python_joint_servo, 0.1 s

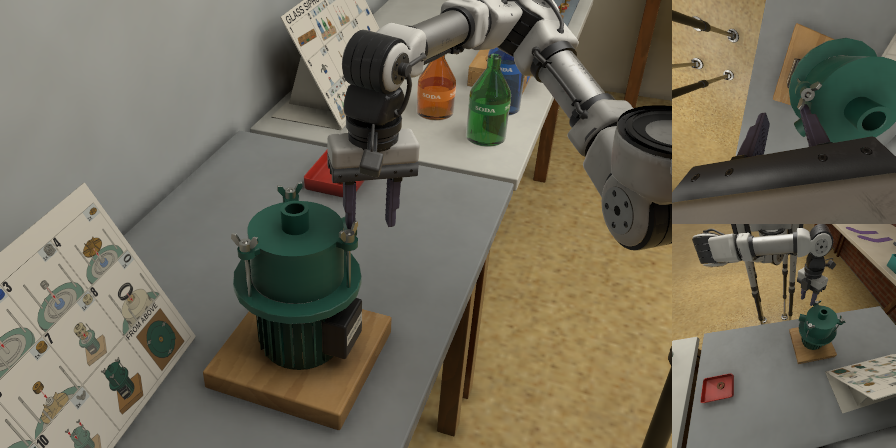R joints 51 109 -70 124 -63 95 -45, 588 103 267, 1 1 -100, 85 53 1, 44. Torso joints 592. Base. Camera 296 898 845, 33 -75 -57, -92 -39 -1
arm.servo_j([0.892, 1.904, -1.216, 2.160, -1.105, 1.650, -0.780])
arm.gripper.move(0.044)
torso.move(0.592)
base.move(0.000, 0.000, 0.000)

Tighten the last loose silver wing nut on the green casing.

arm.servo_j([0.884, 1.917, -1.198, 2.206, -1.079, 1.637, -0.725])
